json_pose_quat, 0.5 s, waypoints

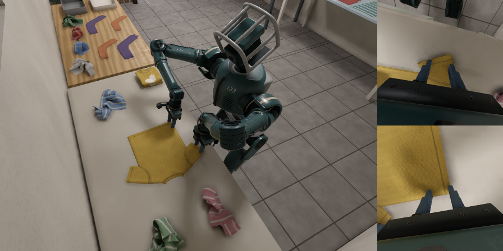R 364 -118 883, 20 1 -98, 0 -100 -1, 40. L 297 102 886, 17 0 -99, 0 100 0, 42. Base. Camera 651 683 1879, -29 -57 -77, -90 44 1
{"right": {"position": [0.364, -0.118, 0.883], "rotation": [0.003, -0.995, 0.000, -0.103], "gripper": 0.040}, "left": {"position": [0.297, 0.102, 0.886], "rotation": [0.086, -0.002, 0.996, 0.002], "gripper": 0.042}, "base": [0.000, 0.000, 0.000]}

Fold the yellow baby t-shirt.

{"right": {"position": [0.364, -0.118, 0.880], "gripper": 0.037}, "left": {"position": [0.296, 0.103, 0.883]}, "base": [-0.001, 0.000, 0.000]}
